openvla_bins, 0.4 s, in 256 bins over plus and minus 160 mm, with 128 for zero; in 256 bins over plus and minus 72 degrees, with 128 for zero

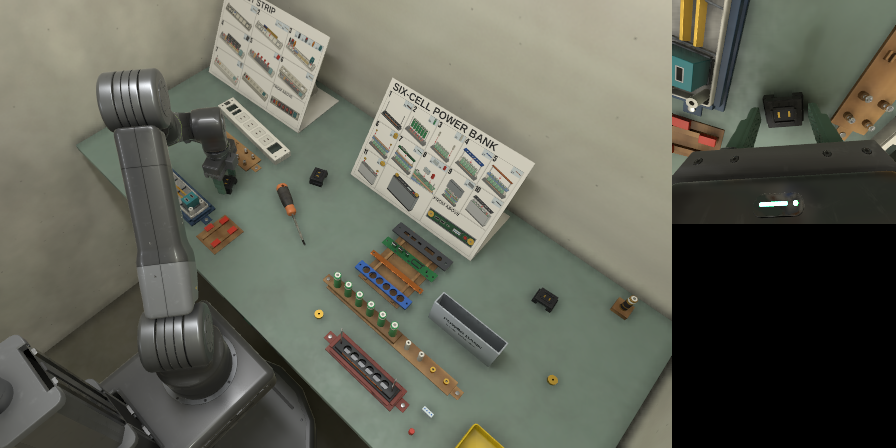R -308 -122 1385, 0 54 84, 28 -80 52, 60. Base. Camera 1944, 1 -54 -84

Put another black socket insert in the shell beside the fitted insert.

129 128 128 128 128 128 74 128 128 128
